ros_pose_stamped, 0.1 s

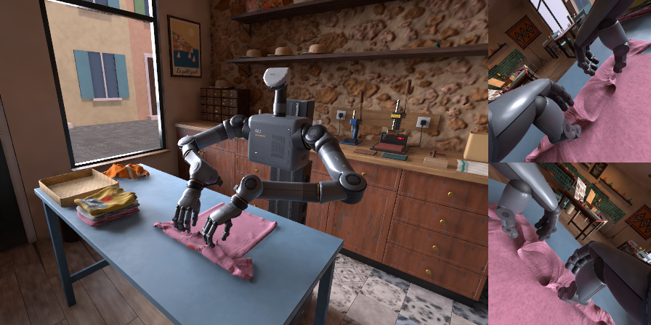R 601 -38 51, 13 5 -99, 93 34 14, 40, tips 17 19 124, 26 75 125, 6 75 125, -15 75 121. L 595 93 48, 12 -5 -99, -92 36 -13, 40, tips 17 -18 123, 26 -75 124, 6 -75 125, -15 -75 121. Base. Camera 1138 623 562, -76 -58 -30, -61 79 2
right_pose: {position: {x: 0.6011, y: -0.0380, z: 0.0507}, orientation: {x: 0.572, y: 0.817, z: 0.058, w: 0.038}}
right_gripper: {position: 0.0396}
right_thumb: {thumb_x: 0.0169, thumb_y: 0.0188, thumb_z: 0.1239}
right_index: {index_x: 0.0261, index_y: 0.0750, index_z: 0.1249}
right_middle: {middle_x: 0.0056, middle_y: 0.0748, middle_z: 0.1246}
right_ring: {ring_x: -0.0151, ring_y: 0.0755, ring_z: 0.1213}
left_pose: {position: {x: 0.5948, y: 0.0926, z: 0.0484}, orientation: {x: -0.563, y: 0.824, z: -0.055, w: 0.038}}
left_gripper: {position: 0.0400}
left_thumb: {thumb_x: 0.0169, thumb_y: -0.0185, thumb_z: 0.1231}
left_index: {index_x: 0.0261, index_y: -0.0750, index_z: 0.1244}
left_middle: {middle_x: 0.0056, middle_y: -0.0750, middle_z: 0.1247}
left_ring: {ring_x: -0.0151, ring_y: -0.0750, ring_z: 0.1211}
base: {forward: 0.0000, left: 0.0000, turn_left: 0.000}

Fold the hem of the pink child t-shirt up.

right_pose: {position: {x: 0.6012, y: -0.0380, z: 0.0471}, orientation: {x: 0.572, y: 0.817, z: 0.058, w: 0.038}}
right_gripper: {position: 0.0401}
right_thumb: {thumb_x: 0.0171, thumb_y: 0.0188, thumb_z: 0.1239}
right_index: {index_x: 0.0260, index_y: 0.0756, index_z: 0.1252}
right_middle: {middle_x: 0.0056, middle_y: 0.0742, middle_z: 0.1245}
right_ring: {ring_x: -0.0154, ring_y: 0.0756, ring_z: 0.1213}
left_pose: {position: {x: 0.5950, y: 0.0927, z: 0.0448}, orientation: {x: -0.563, y: 0.824, z: -0.054, w: 0.038}}
left_gripper: {position: 0.0404}
left_thumb: {thumb_x: 0.0170, thumb_y: -0.0186, thumb_z: 0.1231}
left_index: {index_x: 0.0261, index_y: -0.0751, index_z: 0.1243}
left_middle: {middle_x: 0.0056, middle_y: -0.0751, middle_z: 0.1246}
left_ring: {ring_x: -0.0147, ring_y: -0.0751, ring_z: 0.1210}
base: {forward: -0.0001, left: 0.0000, turn_left: 0.000}
